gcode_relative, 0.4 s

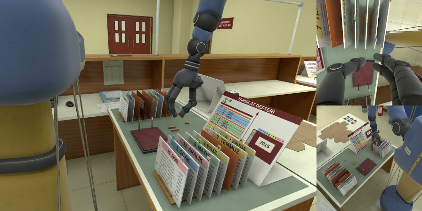R 73 -560 1046, -6 24 -97, -27 93 24, 19, tips 0 -21 176, 15 20 178, -15 20 178. Base. Camera -664 -378 1333, 94 -12 -33, -12 -99 3

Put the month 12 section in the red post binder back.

G91 G1 X-39.4 Y22.9 Z-31.1 A-2.5 B-0.8 C0.0 S19.4
